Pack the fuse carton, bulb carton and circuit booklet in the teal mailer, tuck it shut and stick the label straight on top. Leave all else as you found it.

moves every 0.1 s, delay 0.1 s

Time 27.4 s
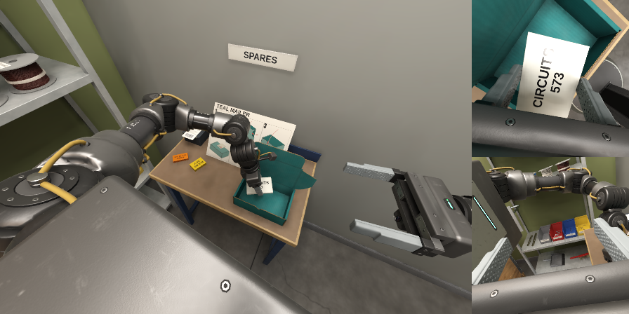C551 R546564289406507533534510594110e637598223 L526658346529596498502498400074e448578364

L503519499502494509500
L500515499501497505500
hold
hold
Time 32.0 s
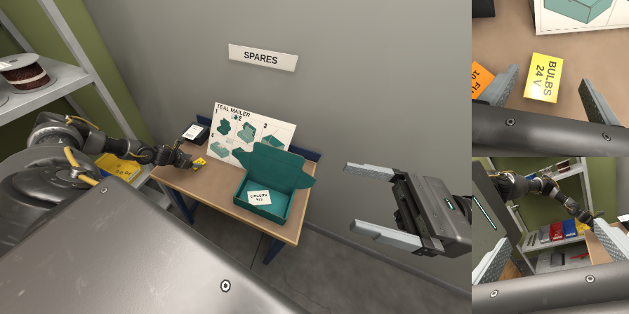C551 R546564289406507533534510594110e637598223 L447681398549574546569500427081e385580339

hold
hold
hold
hold
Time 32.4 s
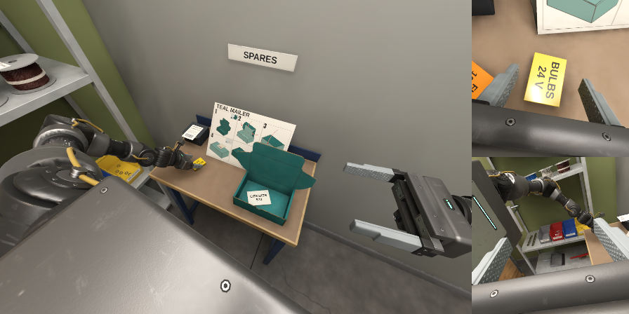C551 R546564289406507533534510594110e637598223 L447681398549573547569500428081e385580339

L502507503500501500500
L503512505
L504515505
L503514505
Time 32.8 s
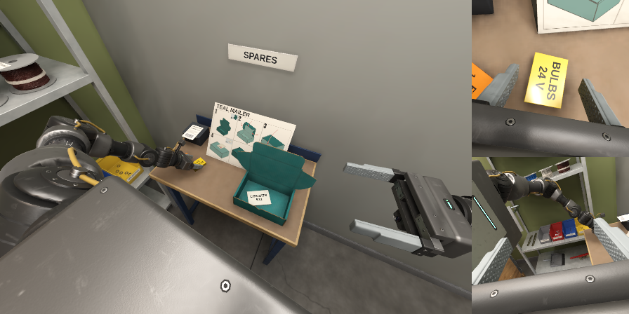C551 R546564289406507533534510594110e637598223 L448684399550573546569500427081e387583339

L503513504
L504512503
L503507502
hold
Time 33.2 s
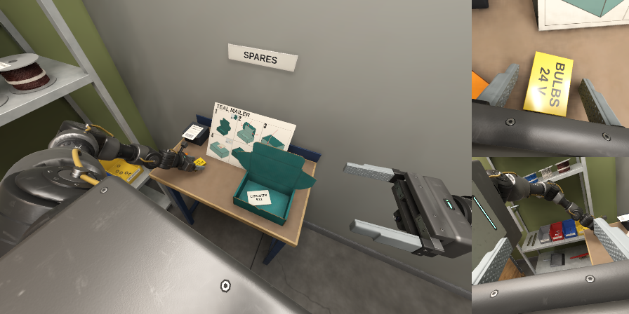C551 R546564289406507533534510594110e637598223 L449689401550573546569499427081e391587340

hold
L500500500500500501497
hold
hold
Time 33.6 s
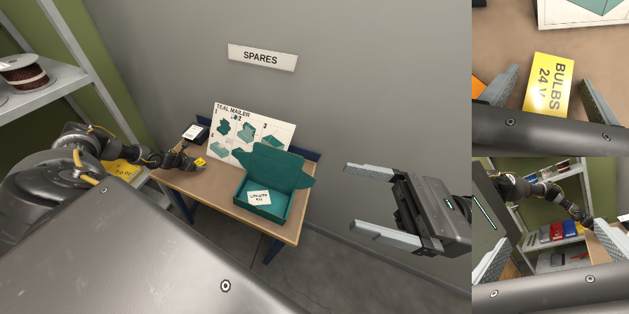C551 R546564289406507533534510594110e637598223 L449690401549574547569500427078e391587340

L500500499500500500497
hold
L499500499500500500497
hold
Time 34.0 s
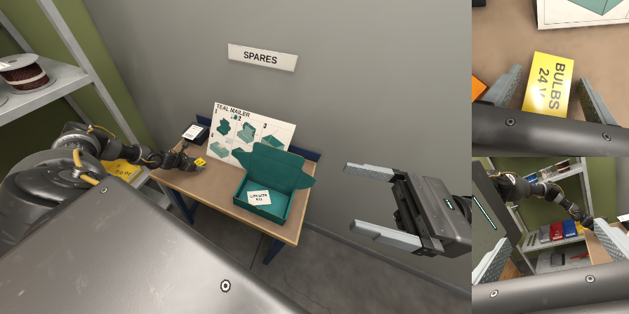C551 R546564289406507533534510594110e637598223 L449690401549574547569500427072e391587340

L500500500500500500497
hold
L500500500500500500497
hold
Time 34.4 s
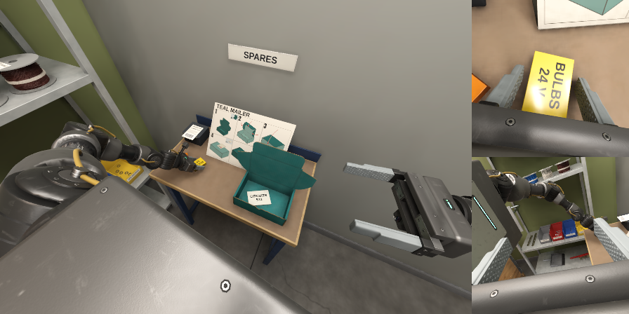C551 R546564289406507533534510594110e637598223 L449690401549574547569500427066e391587340

L500500500500500500497
hold
L500499500500500500497
L500499500
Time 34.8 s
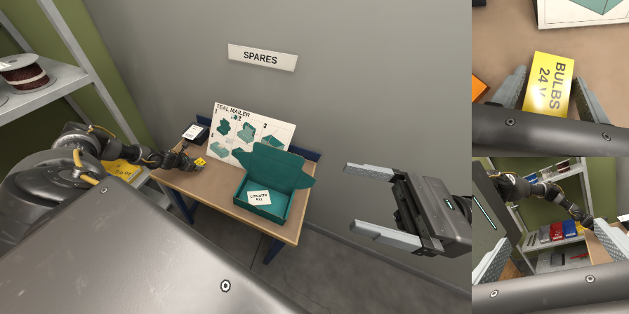C551 R546564289406507533534510594110e637598223 L449690401549574546569500427060e391587340

L500499500500500500497
hold
L500500500500500500497
hold
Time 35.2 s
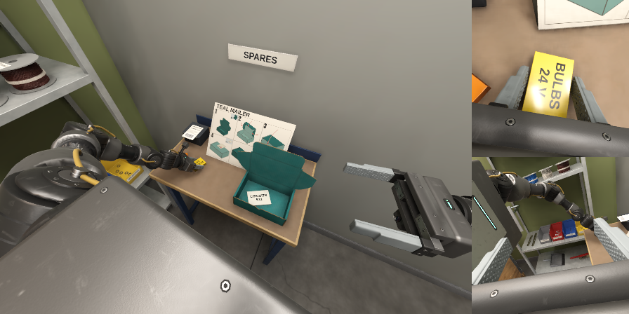C551 R546564289406507533534510594110e637598223 L449689401549574546569500427054e391587340

L500500500500500500497
hold
L500500500500500500497
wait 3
L500500500501500500497
hold
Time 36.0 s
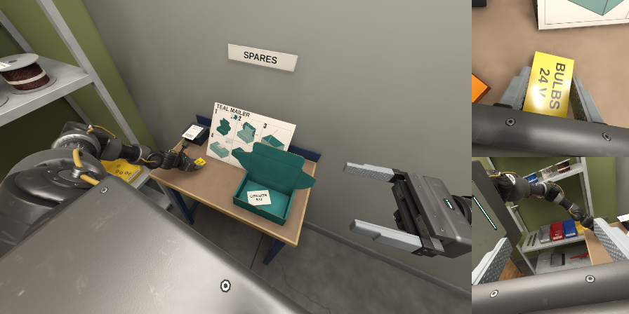C551 R546564289406507533534510594110e637598223 L449690401549574546569500427051e391587340

hold
hold
L500489499
L501477499
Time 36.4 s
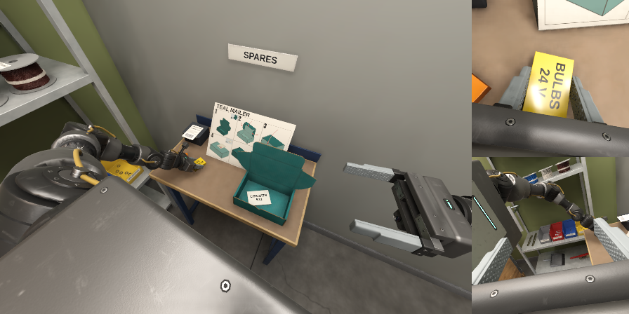C551 R546564289406507533534510594110e637598223 L449689401549573547569500427051e390587340

L503462497500501499500
L507455491500502498500
L515457478501503497500
L525465467501504496500
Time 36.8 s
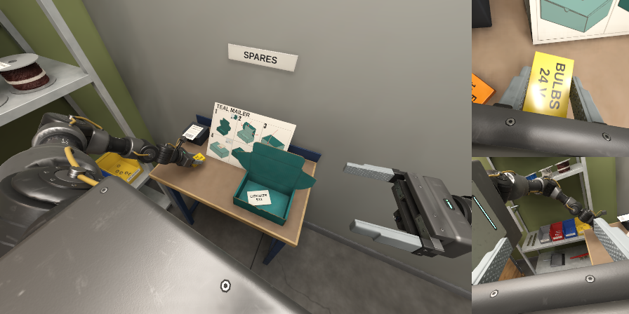C551 R546564289406507533533510594110e637598223 L451673397551572546567500426051e383576338

L534478459501503496500
L540486460502500496500
L545490463502497497500
L548491467502495498500e513516507
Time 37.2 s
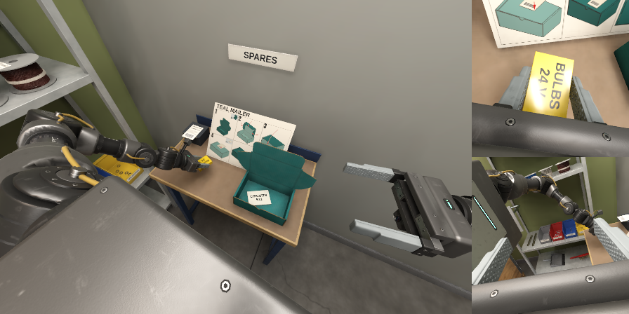C551 R546564289406507533533510594110e637598223 L466667382555569548567498426051e382576337

L550489472502493500500
L551489474501492501500
L552489476500490502500
L551490478499488503500
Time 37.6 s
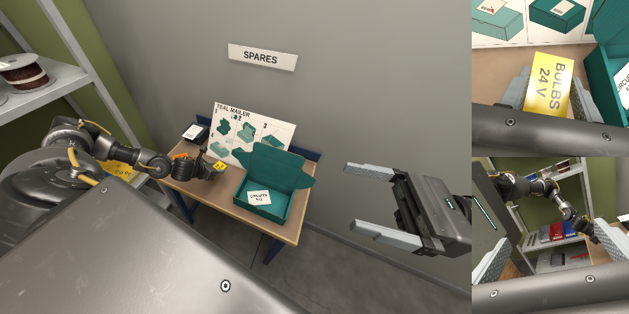C551 R546564289406507533534510594110e637598223 L484663372549568554574500433051e391585341

L552492478498487504500
L550494478497487504500
L541496481497490503500
L529497486497493502500e534533495
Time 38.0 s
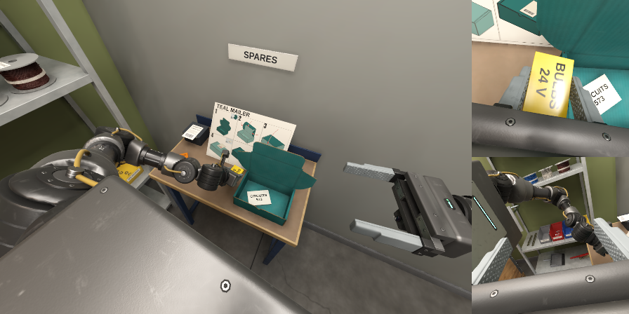C551 R546564289406507533534510594110e637598223 L503660364537572558584501445051e410598346

L521499489497495502500e526544479
L518499489497495502500e528560463
L517499490498495502500e534569445
L519498490497495502500e543576425
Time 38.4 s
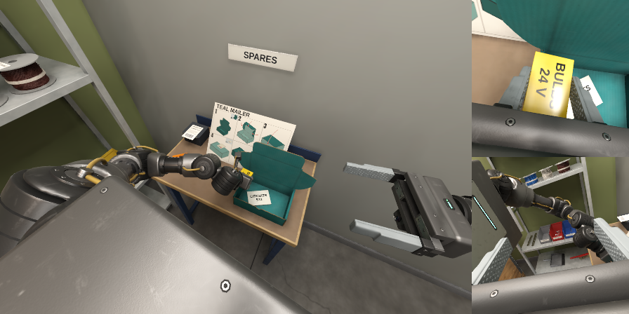C551 R546564289406507533534510594110e637598223 L512659360532575558587501451051e421618334

L520499489496495503500
L520499487494496503500
L520498487494496503500e550530446
L524498485493497503500e552519457
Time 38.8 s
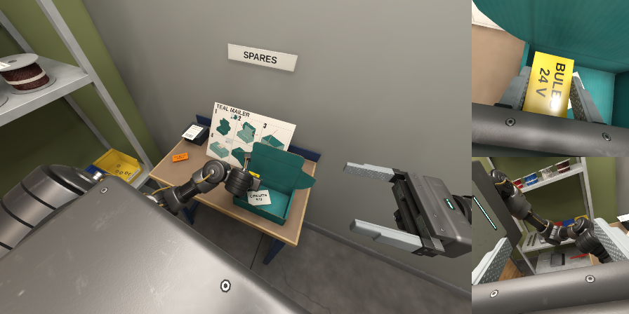C551 R546564289406507533533510594110e637598223 L519659355526580554590500456051e441639306

L532499482490498505500e562511461
L535504479487499506500
L528510482487500505500
L516512489491501504500
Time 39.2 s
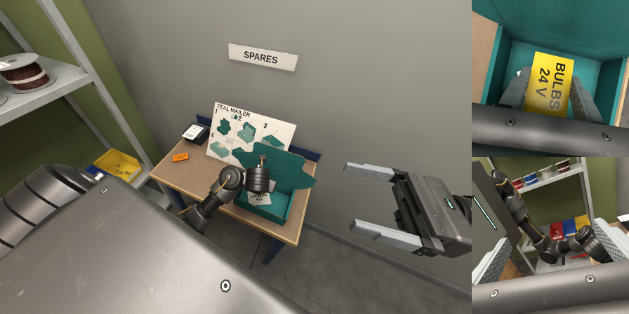C551 R546564289406507533534510594110e637598223 L530661348519589541591500458051e462642293

L506509495
L500503499
hold
hold
